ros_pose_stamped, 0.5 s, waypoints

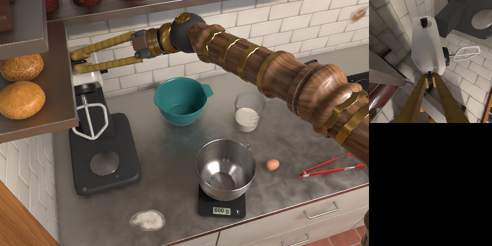R 833 507 494, 35 87 -36, -73 1 -68, 9. Camera 91 438 1098, 59 -18 -79, -29 -96 1
pose: {position: {x: 0.8330, y: 0.5069, z: 0.4944}, orientation: {x: -0.696, y: 0.444, z: 0.104, w: 0.555}}
gripper: {position: 0.0095}

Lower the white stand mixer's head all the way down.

pose: {position: {x: 0.7602, y: 0.5081, z: 0.4344}, orientation: {x: -0.707, y: 0.356, z: 0.003, w: 0.611}}
gripper: {position: 0.0000}
